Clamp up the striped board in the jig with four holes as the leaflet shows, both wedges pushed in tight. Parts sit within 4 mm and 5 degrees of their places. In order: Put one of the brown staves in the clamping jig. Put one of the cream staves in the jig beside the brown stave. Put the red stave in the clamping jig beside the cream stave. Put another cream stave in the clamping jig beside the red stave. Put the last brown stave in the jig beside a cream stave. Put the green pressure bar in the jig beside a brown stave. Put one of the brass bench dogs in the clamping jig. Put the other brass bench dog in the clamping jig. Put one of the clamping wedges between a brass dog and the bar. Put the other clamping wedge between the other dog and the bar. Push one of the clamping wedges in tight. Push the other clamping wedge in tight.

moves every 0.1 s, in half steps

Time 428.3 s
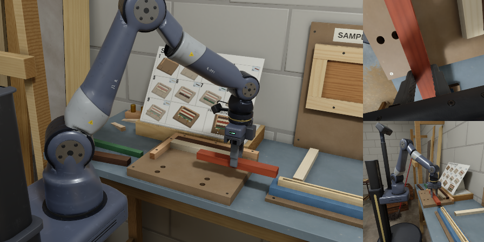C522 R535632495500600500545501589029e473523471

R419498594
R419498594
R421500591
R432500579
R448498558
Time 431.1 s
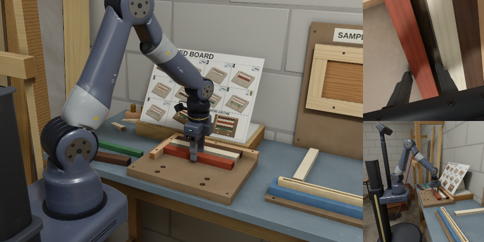C522 R510643522501600504545496589043e464522484

R500490497523500489500
R500490497523500489500
R499490499523500489500
R500490500522502487500
R505494510512502492500
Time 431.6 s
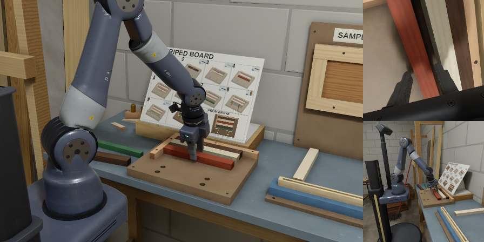C522 R510640522513596526543471585043e459518478

R510496522
R512500529
R513498528
R507500519
R499500510
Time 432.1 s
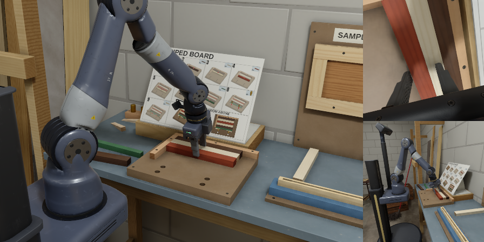C522 R513640528512596526543472586044e461519480

hold
hold
R499498504503500500500
hold
hold
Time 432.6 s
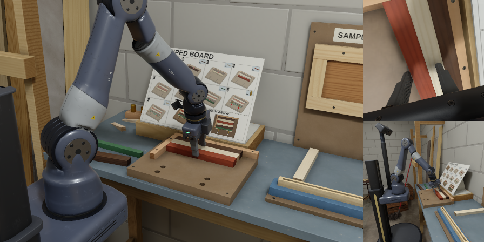C522 R512640528512596526543471586044e461519480

R498498496501500499500
R495494490
R497474489
R505454488501504501509
R536448487503522505500
